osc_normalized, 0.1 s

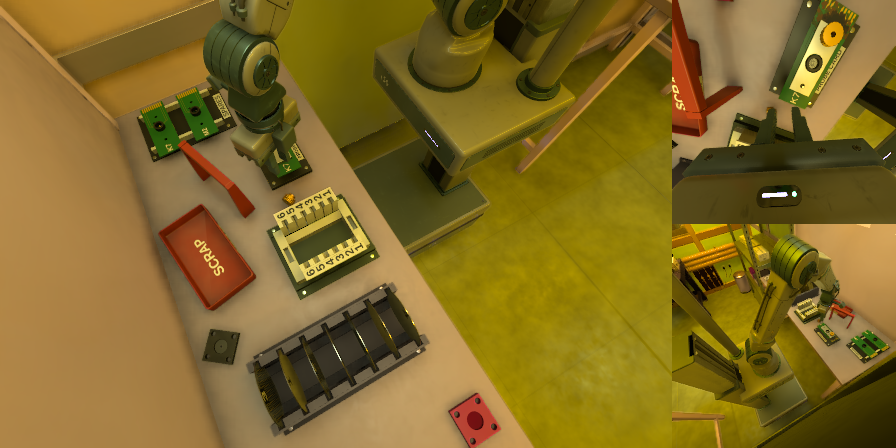R 500 79 939, 0 -1 -100, -88 -48 0, 22. Base. Camera 546 428 1440, -15 -35 -93, -88 47 -4

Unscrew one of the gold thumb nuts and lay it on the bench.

[0.008, 0.017, -0.001, -0.007, 0.003, 0.175, 0.27, 0.000, 0.000, 0.000]
